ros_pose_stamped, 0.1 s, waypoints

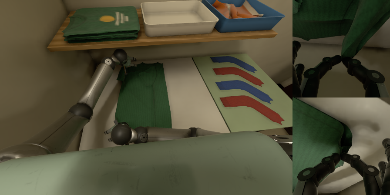R 292 131 802, 35 23 -91, -47 88 4, 0, tips 0 -10 145, 23 78 145, 0 6 147, -23 77 145. L 769 82 874, 65 0 -76, 1 100 0, 0, tips 0 11 146, 23 -77 145, 0 -7 148, -23 -77 145. Base. Head -6 59. Camera 122 -7 1413, 51 -6 -86, -11 -99 0
right_pose: {position: {x: 0.2918, y: 0.1307, z: 0.8017}, orientation: {x: -0.235, y: 0.948, z: 0.072, w: 0.201}}
right_gripper: {position: 0.0000}
right_thumb: {thumb_x: 0.0000, thumb_y: -0.0103, thumb_z: 0.1455}
right_index: {index_x: 0.0230, index_y: 0.0780, index_z: 0.1452}
right_middle: {middle_x: 0.0000, middle_y: 0.0063, middle_z: 0.1471}
right_ring: {ring_x: -0.0230, ring_y: 0.0775, ring_z: 0.1449}
left_pose: {position: {x: 0.7694, y: 0.0818, z: 0.8736}, orientation: {x: 0.003, y: 0.938, z: 0.000, w: 0.347}}
left_gripper: {position: 0.0000}
left_thumb: {thumb_x: 0.0000, thumb_y: 0.0106, thumb_z: 0.1459}
left_index: {index_x: 0.0230, index_y: -0.0773, index_z: 0.1451}
left_middle: {middle_x: 0.0000, middle_y: -0.0066, middle_z: 0.1477}
left_ring: {ring_x: -0.0230, ring_y: -0.0773, ring_z: 0.1451}
base: {forward: 0.0000, left: 0.0000, turn_left: 0.000}
head: {pan: -0.110, tilt: 1.026}

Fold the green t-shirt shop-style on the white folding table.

right_pose: {position: {x: 0.2904, y: 0.1271, z: 0.8041}, orientation: {x: -0.209, y: 0.955, z: 0.072, w: 0.199}}
right_gripper: {position: 0.0005}
right_thumb: {thumb_x: 0.0000, thumb_y: 0.0070, thumb_z: 0.1373}
right_index: {index_x: 0.0230, index_y: 0.0770, index_z: 0.1452}
right_middle: {middle_x: 0.0000, middle_y: -0.0188, middle_z: 0.1329}
right_ring: {ring_x: -0.0230, ring_y: 0.0782, ring_z: 0.1449}
left_pose: {position: {x: 0.7690, y: 0.0581, z: 0.8796}, orientation: {x: 0.005, y: 0.947, z: 0.004, w: 0.321}}
left_gripper: {position: 0.0008}
left_thumb: {thumb_x: 0.0000, thumb_y: -0.0084, thumb_z: 0.1368}
left_index: {index_x: 0.0230, index_y: -0.0773, index_z: 0.1456}
left_middle: {middle_x: 0.0000, middle_y: 0.0209, middle_z: 0.1331}
left_ring: {ring_x: -0.0230, ring_y: -0.0775, ring_z: 0.1459}
base: {forward: -0.0001, left: 0.0002, turn_left: 0.000}
